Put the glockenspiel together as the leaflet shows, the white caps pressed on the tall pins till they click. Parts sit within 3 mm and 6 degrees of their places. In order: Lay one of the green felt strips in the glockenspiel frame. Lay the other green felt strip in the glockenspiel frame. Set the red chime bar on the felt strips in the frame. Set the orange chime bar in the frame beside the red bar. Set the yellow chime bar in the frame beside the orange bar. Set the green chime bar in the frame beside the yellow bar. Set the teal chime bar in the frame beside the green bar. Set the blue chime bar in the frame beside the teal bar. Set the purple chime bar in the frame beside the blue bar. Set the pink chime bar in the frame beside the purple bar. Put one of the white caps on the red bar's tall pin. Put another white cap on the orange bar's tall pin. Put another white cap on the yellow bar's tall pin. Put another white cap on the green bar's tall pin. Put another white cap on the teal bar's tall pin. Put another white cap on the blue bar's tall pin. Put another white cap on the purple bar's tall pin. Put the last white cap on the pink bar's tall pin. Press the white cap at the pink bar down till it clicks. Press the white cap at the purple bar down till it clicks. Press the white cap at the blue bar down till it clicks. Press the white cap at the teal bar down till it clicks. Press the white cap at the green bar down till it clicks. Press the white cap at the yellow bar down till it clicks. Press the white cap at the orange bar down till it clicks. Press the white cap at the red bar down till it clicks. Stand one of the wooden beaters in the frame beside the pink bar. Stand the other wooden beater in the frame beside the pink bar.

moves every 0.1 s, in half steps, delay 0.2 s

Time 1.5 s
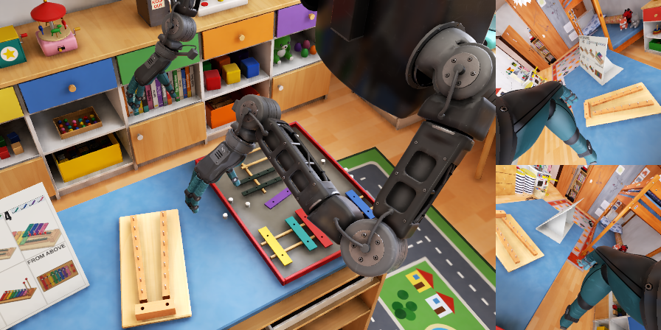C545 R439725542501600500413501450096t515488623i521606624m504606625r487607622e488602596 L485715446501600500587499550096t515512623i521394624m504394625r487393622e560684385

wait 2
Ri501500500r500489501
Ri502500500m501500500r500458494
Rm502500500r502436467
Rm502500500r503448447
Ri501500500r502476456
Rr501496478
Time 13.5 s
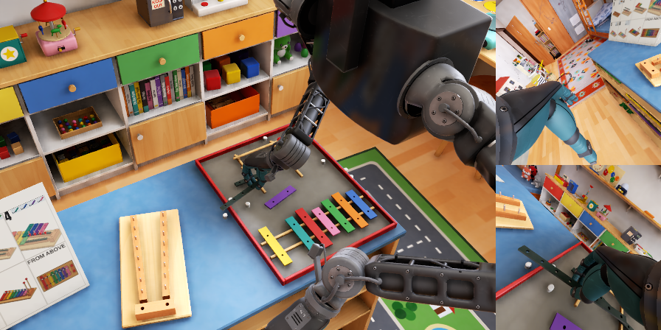C545 R509774505497600503426496567010t515534624i523559625m506558625r490541558e565707570 L521732361500600500586500550096t515512623i521394624m504394625r487393622e626653350

R413494426498466499500e431534464
R415494426498466499500e429530464
R415492426500464500500e429524464
R414492428499464502500e427520463
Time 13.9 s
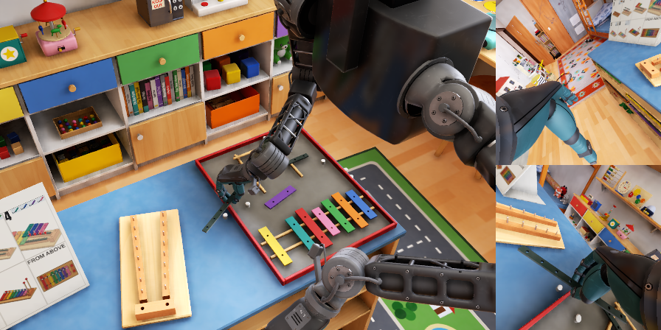C545 R491772490497600502411497546010t515534624i523559625m506558625r490542556e551715563 L521732361500600500586500550096t515512623i521394624m504394625r487393622e626653350

R414492428498464501500e427516463
R414492428498464499500e425512462
R415492426500464500500e425506458
R415492426500464500500e425502458
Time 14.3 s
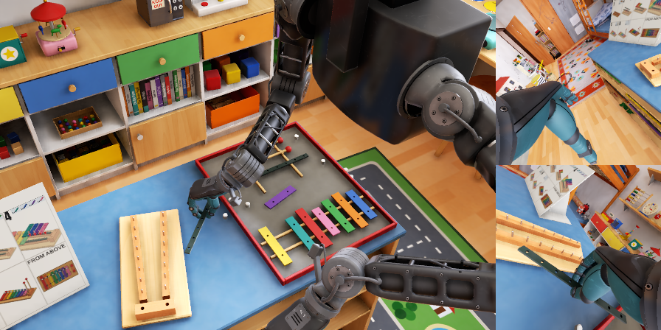C545 R471771473497600501402497518010t515534624i523559625m506558625r490542556e532720553 L521732361500600500586500550096t515512623i521394624m504394625r487393622e626653350

R417494427498466499500e429498457
R421500432498468499500e434494461
R443516451498476501500
R468530472498486501500
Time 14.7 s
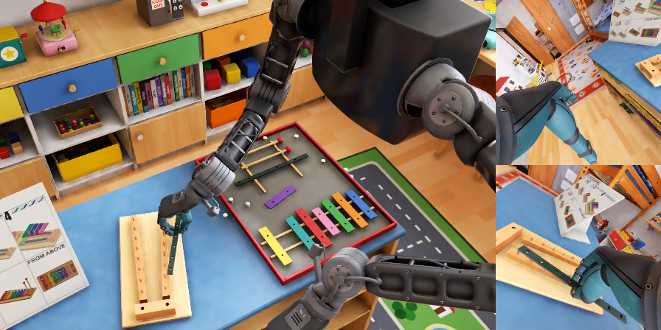C545 R456770460497600500400497497010t515534624i523559625m506558625r490542556e520720546 L521732361500600500586500550096t515512623i521394624m504394625r487393622e626653350

R490526491500494500500
R499510498500498500500
hold
hold
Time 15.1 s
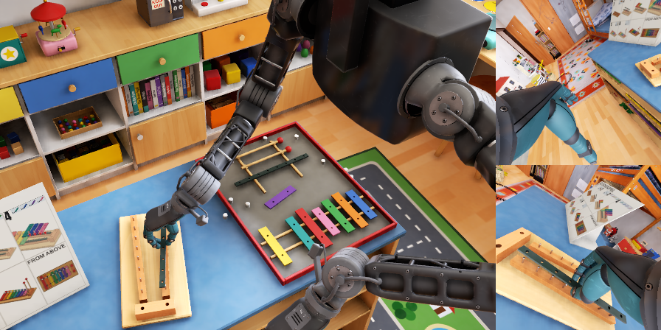C545 R450774454497600500401497487010t515534624i523559625m506558625r490542556e514719541 L521732361500600500586500550096t515512623i521394624m504394625r487393622e626653350

hold
hold
R500504500500498500500
R500508500502494501500
R500510500502492501500
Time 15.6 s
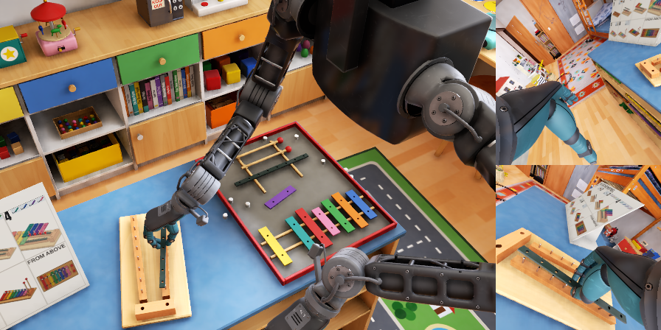C545 R450774454496600499401496487010t515534624i523559625m506558625r490542556e514719541 L521732361500600500586500550096t515512623i521394624m504394625r487393622e626653350

R500508500
R500508500
R500508500
R500508500
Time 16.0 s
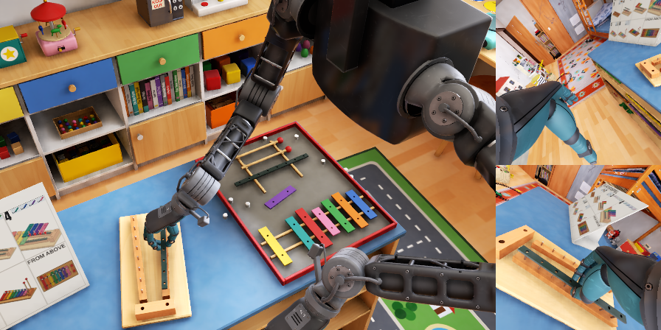C545 R450776454496600500401496483010t515534624i523559625m506558625r490542556e513719541 L521732361500600500586500550096t515512623i521394624m504394625r487393622e626653350

R500508500
R500510500
R500510500
R500510500
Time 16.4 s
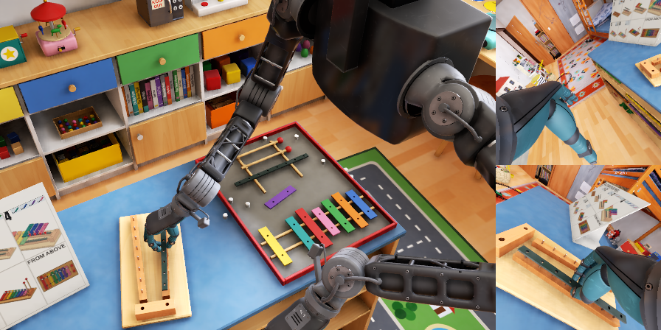C545 R450778454496600500401496483010t515534624i523559625m506558625r490542556e513719541 L521732361500600500586500550096t515512623i521394624m504394625r487393622e626653350

R500508500
R500510500
R500510500
R500508500
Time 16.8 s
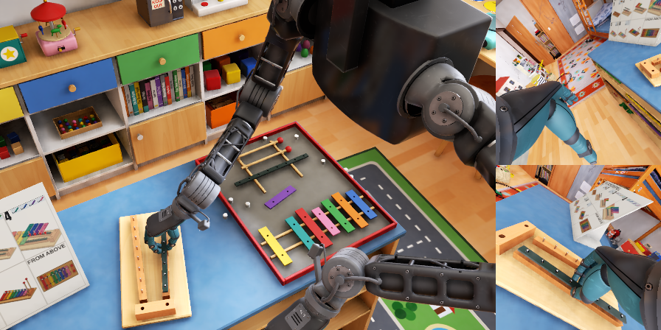C545 R450780454496600500401496483010t515534624i523559625m506558625r490542556e514719541 L521732361500600500586500550096t515512623i521394624m504394625r487393622e626653350

hold
hold
Ri500496499r500501499
R500500500t500504499i500498500m500498500r500501500
R500496500t500499500i500501500m500501500r500499500
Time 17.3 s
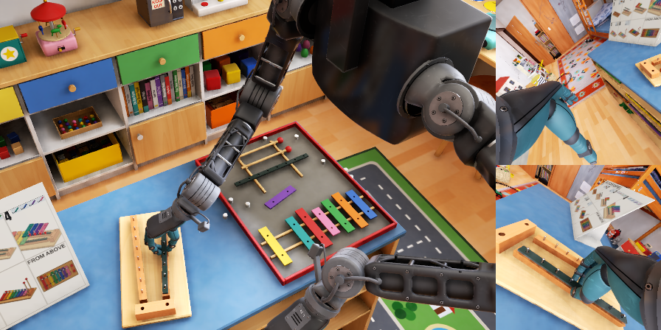C545 R449781454496600500401496483010t515534624i523559625m506558625r490542556e514719540 L521732361500600500586500550096t515512623i521394624m504394625r487393622e626653350

R502488501t500497500i500503500m500503500r500499501
R510468509500504500500t500496500i500504500m500504500
R521454522500508500500m500503500
R545464548500520500500e533502538
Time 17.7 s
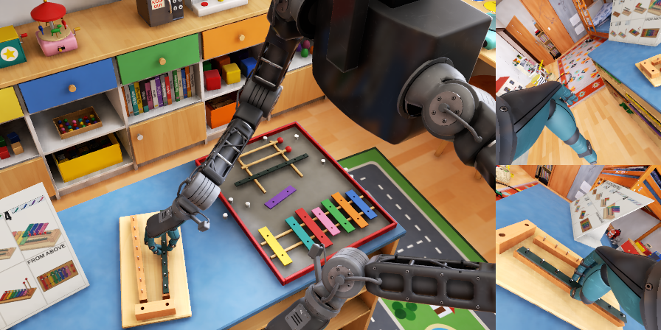C545 R450779454496600500401496484014t515531624i524561625m506560625r490542556e514719541 L521732361500600500586500550096t515512623i521394624m504394625r487393622e626653350

R565486570500530500500i500501500m500503500r500499504e553502548
R579500582502536501500t500499500i500501500r500499505e568502552
R581502583502536501500i500502500r500499505e573498550
R579500582500536500500r500499505e574492548
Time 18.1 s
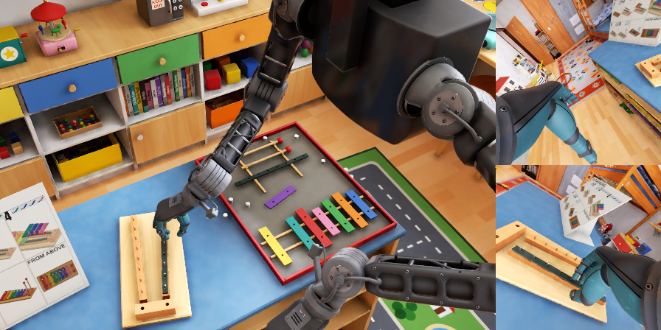C545 R460773465496600500400496499019t515529624i524563625m506564625r490541559e524720551 L521732361500600500586500550096t515512623i521394624m504394625r487393622e626653350

R578500584500538500500r500499504e574488548
R578500584500538500500r500500503e572484545
R579500582500536500500r500500502e571478545
R579500582500536500500e571472543
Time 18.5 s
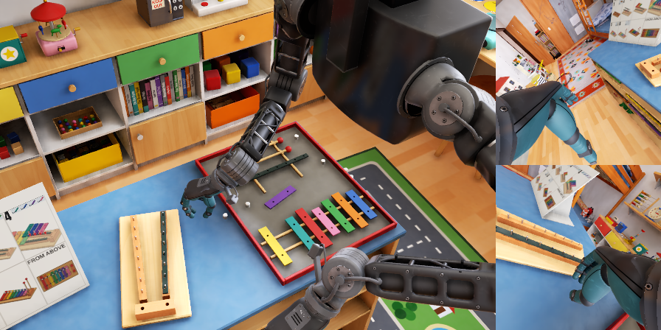C545 R476773483496600501403496526021t515529624i524565625m506565625r490540565e539717561 L521732361500600501586500550096t515512623i521394624m504394625r487393622e626653350

R579502582502536501500e569468542
R579502582502536499500e568464540
R579500582501536498500e566460539
R579500582500536500500e566456539
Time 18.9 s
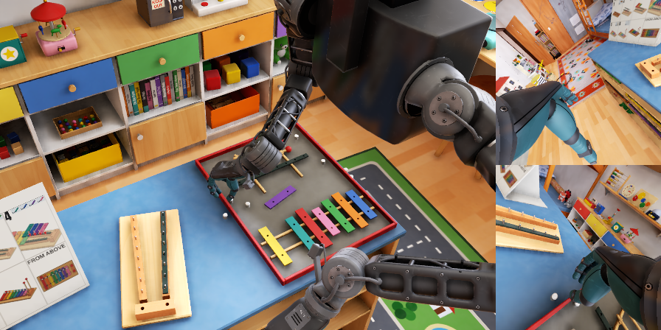C545 R490773497496600502412496547022t515529624i524565625m506565625r490540566e550713568 L521732361500600500586500550096t515512623i521394624m504394625r487393622e626653350

R579500582500536500500e564450539
R579500582500536500500e561444536
R577500582500536500500e557442533
R573506579500534500500e553444527
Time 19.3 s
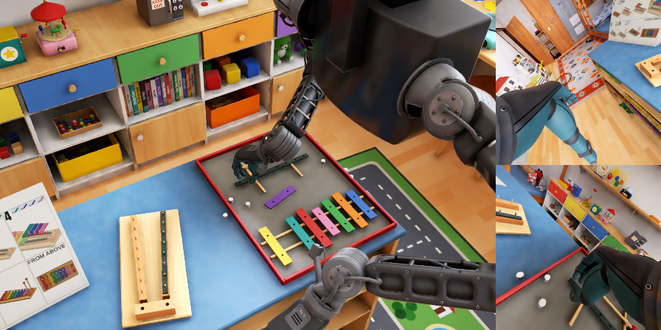C545 R507773515497600502426497568022t515529624i524565625m506565625r490540566e564703577 L521732361500600500586500550096t515512623i521394624m504394625r487393622e626653350

R567514571501532498500e544450521
R547528548501522498500
R526536526502512501500
R507528510
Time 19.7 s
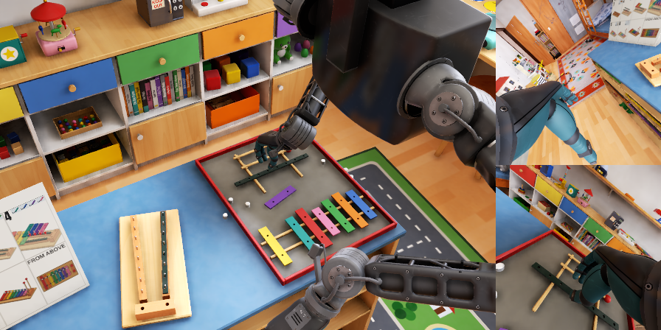C545 R522774531498600502445497584022t515529624i524565625m506565625r490540566e575691583 L521732361500600500586500550096t515512623i521394624m504394625r487393622e626653350

hold
hold
R500500500
R501502498
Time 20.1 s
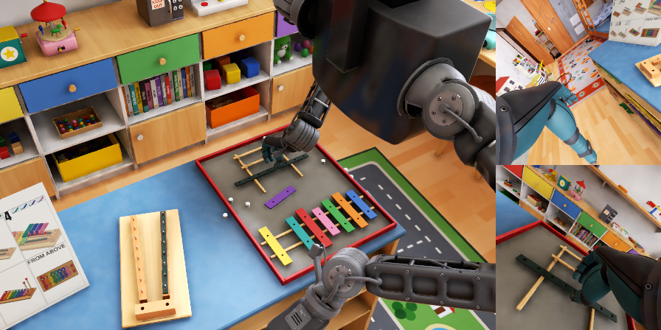C545 R525779534498600503450496586022t515529624i524565625m506565625r490540566e576690582 L521732361500600500586500550096t515512623i521394624m504394625r487393622e626653350

R502516499
R502530501500502500500
R502532501
R500524500
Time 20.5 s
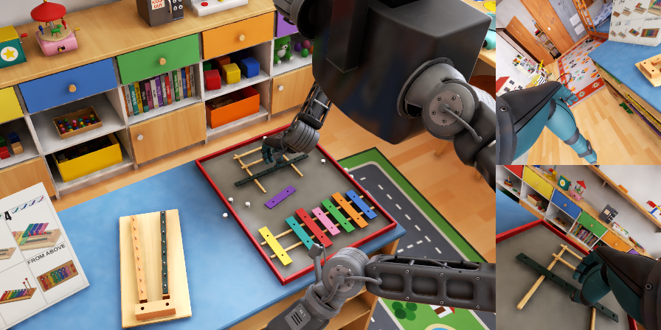C545 R525782534498600503450496587022t515529624i524565625m506565625r490540566e576692581 L521732361500600500586500550096t515512623i521394624m504394625r487393622e626653350

R498514499
hold
hold
hold
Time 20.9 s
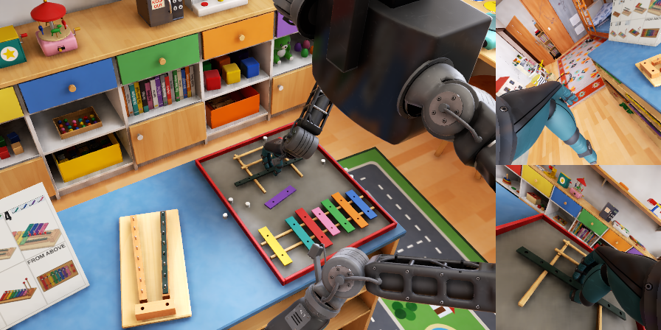C545 R525785534498600503450496587022t515529624i524565625m506565625r490540566e576693580 L521732361500600500586500550096t515512623i521394624m504394625r487393622e626653350

Rt500504500i500496500m500495500
hold
Rt500504500i500496500m500495500
Rt500504500i500495500m500495500
Rm500495500
Rt500499500i500495500m500499500
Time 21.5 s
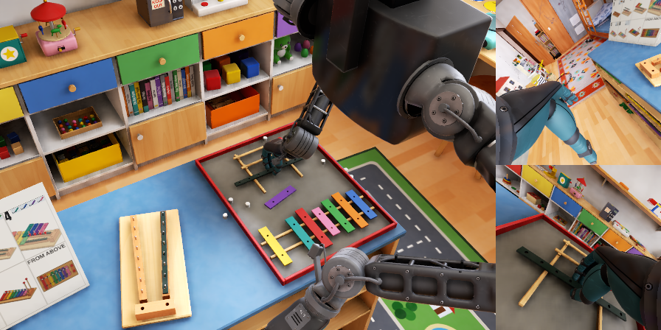C545 R525785534498600503450496587013t515532624i524561625m506560625r490540566e576693580 L521732361500600500586500550096t515512623i521394624m504394625r487393622e626653350

Rt500502499i500499500m500498499
Rt501508498i499498499m500497498r500500499
Rt501513496i499497498m499495497r500500497
Ri499496498
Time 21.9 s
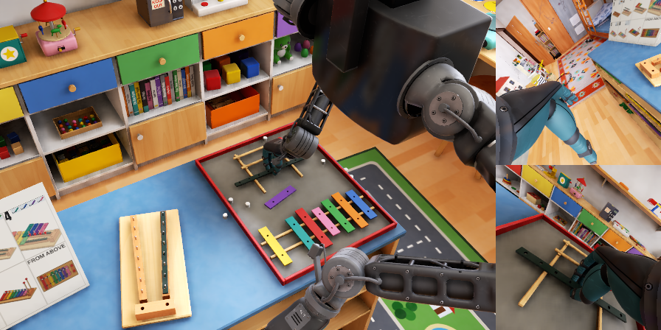C545 R525785534498600503450496587011t515532624i524558626m507558626r490540566e576693580 L521732361500600500586500550096t515512623i521394624m504394625r487393622e626653350

R498484499t501512497i499495499m499494498r500500497
R495454495500498500500t501511497i499494498r500500497e500486516
R477442479500490500500
R446454454500478500500r500500497
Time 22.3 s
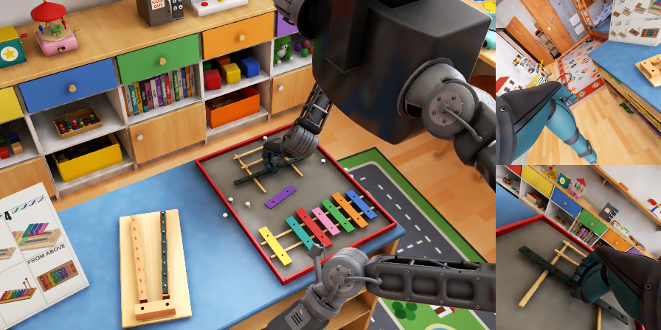C545 R525781534498600503450496586010t515534624i524559626m506558626r490540562e576692581 L521732361500600500586500550096t515512623i521394624m504394625r487393622e626653350

R422474430500470500500
R414488422500466500500r500501497e441558473
R412494421500466500500e433558471
R411496423500464500500e432554468
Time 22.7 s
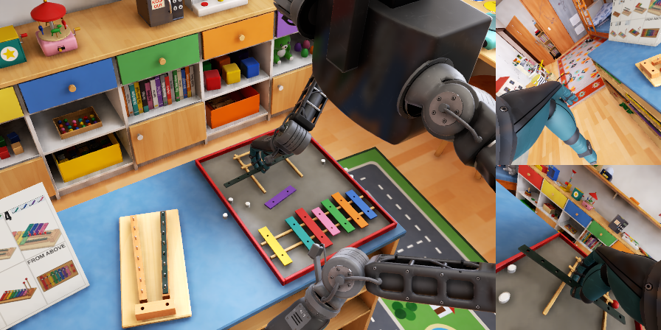C545 R514775524498600503437497578009t515534624i524559625m506558626r490540559e572696580 L521732361500600500586500550096t515512623i521394624m504394625r487393622e626653350

R412496421500464500500t500511496r500501498e433550465
R414496422500466500500e431546464
R414496422498466499500e428540461
R412496421498466499500t500511497r500501499e428534461
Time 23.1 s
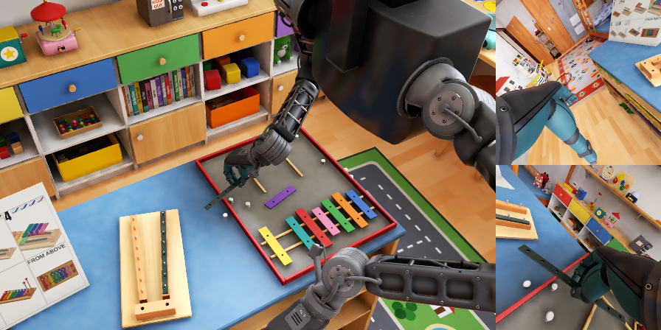C545 R496774508497600503419496559010t515534624i524559625m506558626r490542557e558708573 L521732361500600500586500550096t515512623i521394624m504394625r487393622e626653350

R412494421500464500500e426528459
R412494421499464502500e425524458
R412494421498466501500e425520458
R413496424498466499500e425516456
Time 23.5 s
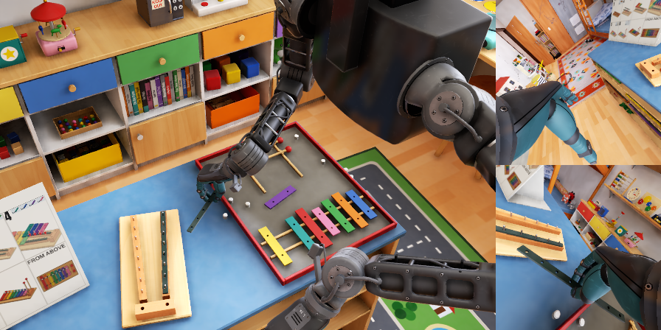C545 R477773491497600502407496537010t515534624i524558625m506558626r490543556e543715565 L521732361500600500586500550096t515512623i521394624m504394625r487393622e626653350

R414494422498466499500e426510454
R414494422500464500500e424504454
R412496421500464500500e424500452
R411496423498466499500e425494450
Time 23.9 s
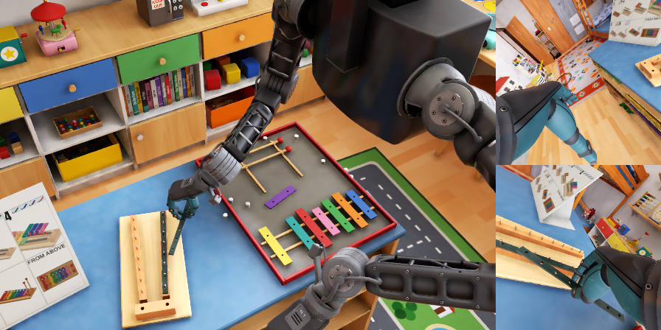C545 R459773475497600501401497514010t514534624i524558625m506558626r490543555e527719555 L521732361500600500586500550096t515512623i521394624m504394625r487393622e626653350

R413496424498466501500e427490450
R415496424498466501500e429484449
R430508437500472500500
R454524458500482500500
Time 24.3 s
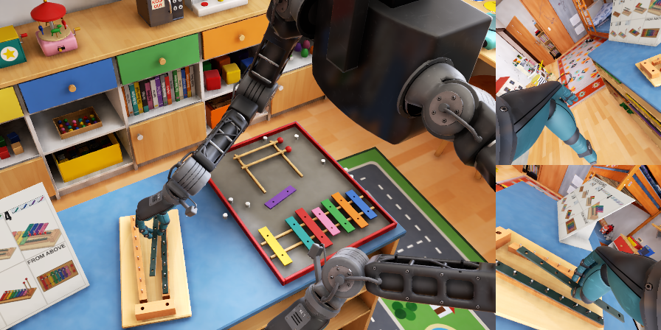C545 R441772459496600500401496488010t514534624i524558625m506558626r490543555e511718544 L521732361500600500586500550096t515512623i521394624m504394625r487393622e626653350

R479532480498490499500
R493520494
hold
hold
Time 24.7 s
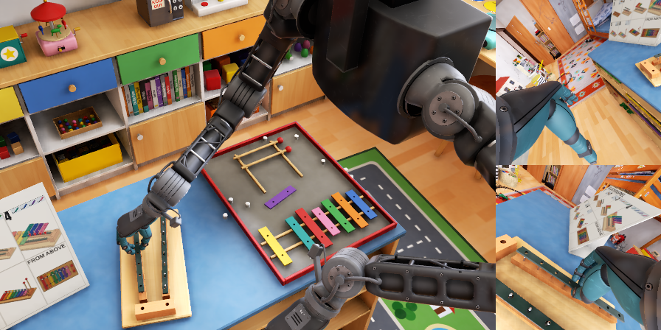C545 R433776451497600499403497477010t514534624i524558625m506558626r490543555e503716536 L521732361500600500586500550096t515512623i521394624m504394625r487393622e626653350

hold
R500500500501500502500
R501498498504498507500
R501500496506498508500t502511497i499495499m500494497
R501506498
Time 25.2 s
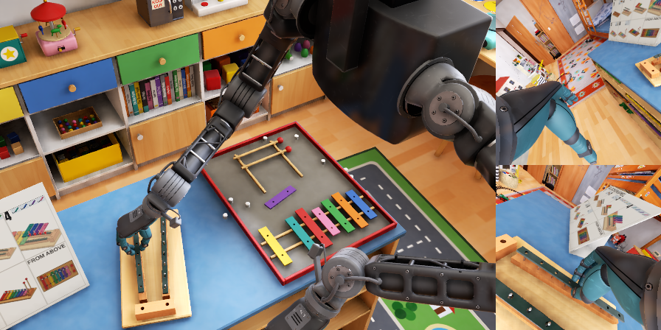C545 R432776451496600500403496476010t514534624i524558625m506558626r490543555e503716536 L521732361500600500586500550096t515512623i521394624m504394625r487393622e626653350

R500510500
R500512500
R500512500
R500512500
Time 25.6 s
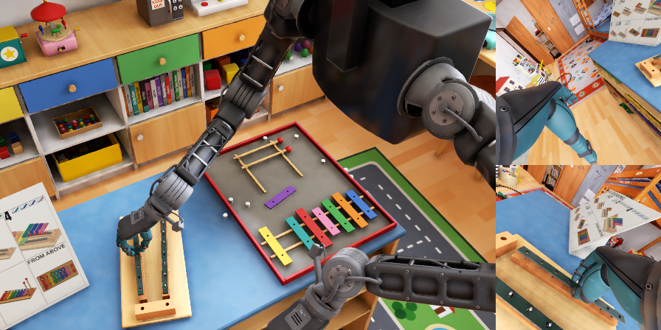C545 R432777451493600502403493476010t515533624i523558625m506558625r490543555e503716535 L521732361500600500586500550096t515512623i521394624m504394625r487393622e626653350

R502500501
R502498501
hold
hold
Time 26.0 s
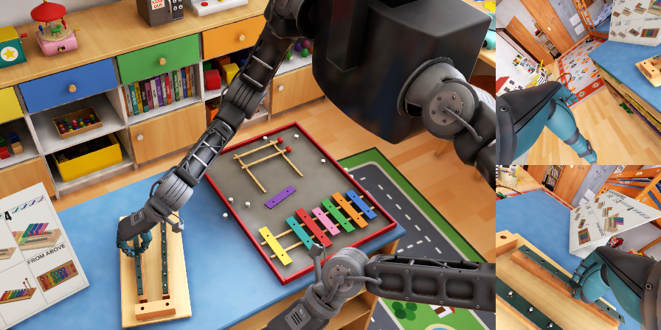C545 R432778451493600502403493476010t515533624i523558625m506557625r490543555e503716535 L521732361500600500586500550096t515512623i521394624m504394625r487393622e626653350

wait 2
R500500500500498500500
R499498502502494501500
hold
R498502499502498501500
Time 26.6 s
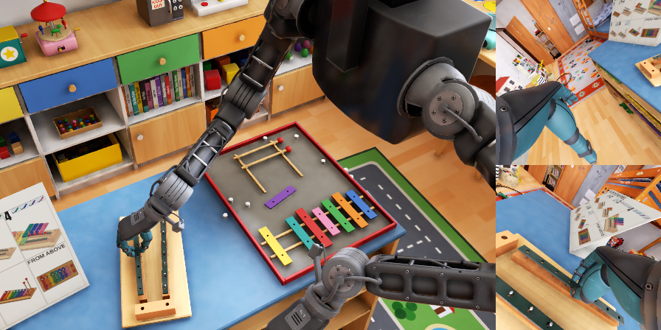C545 R432778451493600502404494474010t515533624i523558625m506557625r490543555e503716535 L521732361500600500586500550096t515512623i521394624m504394625r487393622e626653350

R498508499
R500510500
R500508500
R500508500
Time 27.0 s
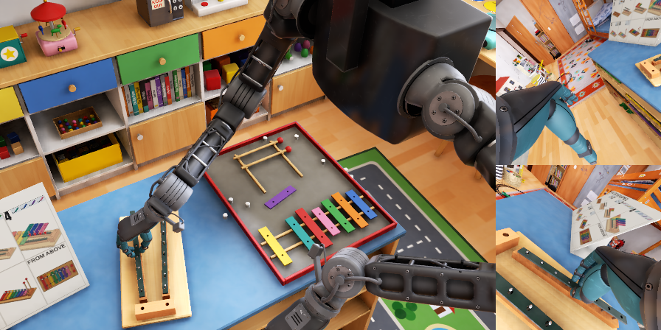C545 R432779451493600503404494473010t515533624i523558626m506557625r490543555e503716535 L521732361500600500586500550096t515512623i521394624m504394625r487393622e626653350

R500508500
R500510500
R500508500
hold
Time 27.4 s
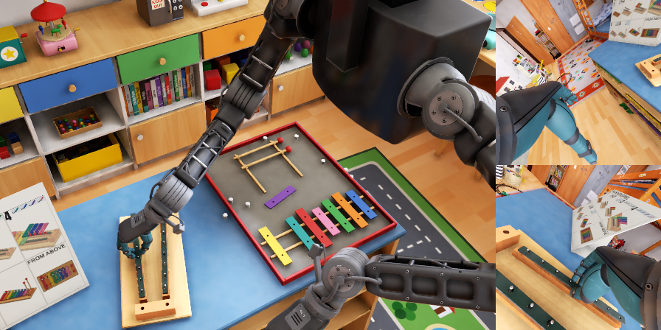C545 R432780451492600503404494473010t515533624i523558626m506557625r490543555e503716535 L521732361500600500586500550096t515512623i521394624m504394625r487393622e626653350

hold
Rt500510497i499496498m500496498
Rt500504499i500499499m500499499
Rt500499500i500501500m500501500
Rt500497500i500503500m500503500
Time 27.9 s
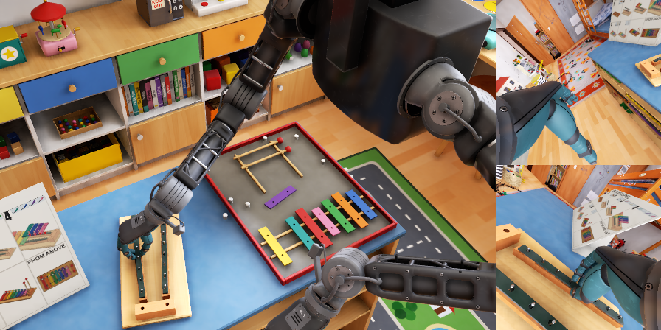C545 R432781451493600503404494473010t515533624i523559625m506558625r490543555e503716534 L521732361500600500586500550096t515512623i521394624m504394625r487393622e626653350

Rt500495500i500505500m500504500
Rt500492500i500509500m500509500r500498504
Rt500495500i500507500m500507500r500499505
Ri500504500r500500507
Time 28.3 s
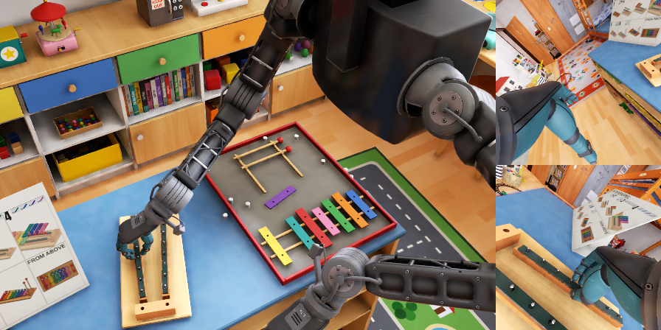C545 R432781451492600503404494473020t515528624i523564625m506563625r490542556e503716534 L521732361500600500586500550096t515512623i521394624m504394625r487393622e626653350

R500498500r500499506
R500494500r500499505
R502490501t500501500
R512472503500498500500r500500502
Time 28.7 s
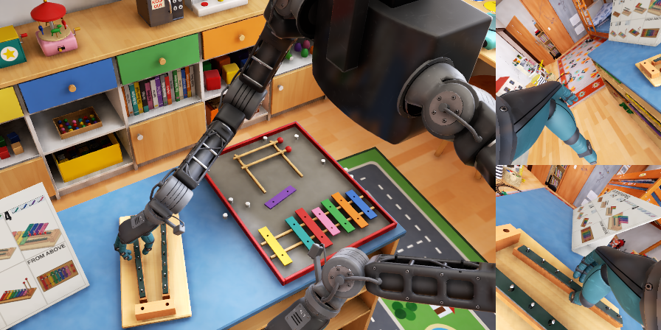C545 R432780451492600503404494473027t515525624i523568625m506568625r490541564e503716535 L521732361500600500586500550096t515512623i521394624m504394625r487393622e626653350

R528454506
R561462513500496500500
R592484520501494498500
R611502525501494498500e550508560
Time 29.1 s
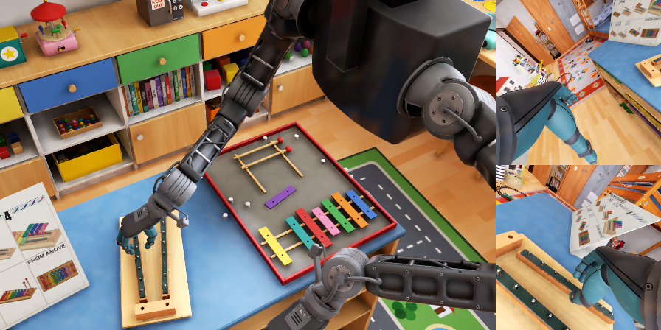C545 R436774452492600503404493472026t515526624i523568625m506568625r490541566e504716537 L521732361500600500586500550096t515512623i521394624m504394625r487393622e626653350

R613504525499494498500
R611502525498492499500
R611502525501492498500
R613502525501494498500
